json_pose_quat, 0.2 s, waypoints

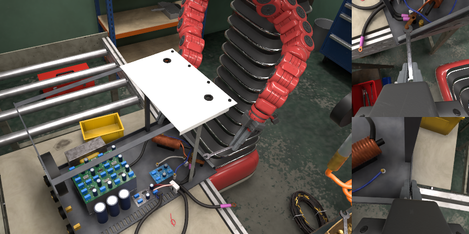R 471 134 40, 43 1 -90, 10 -99 3, 3. L 303 406 87, 47 1 -88, -17 -98 -10, 9. Camera 856 863 916, -37 -59 -72, -87 48 6
{"right": {"position": [0.471, 0.134, 0.040], "rotation": [0.005, 0.974, 0.052, 0.220], "gripper": 0.003}, "left": {"position": [0.303, 0.406, 0.087], "rotation": [0.028, -0.966, 0.096, -0.241], "gripper": 0.009}}

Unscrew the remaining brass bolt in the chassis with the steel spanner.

{"right": {"position": [0.465, 0.103, 0.040], "rotation": [0.013, 0.975, 0.047, 0.219], "gripper": 0.000}, "left": {"position": [0.325, 0.405, 0.087], "rotation": [0.105, -0.958, 0.108, -0.245], "gripper": 0.000}}
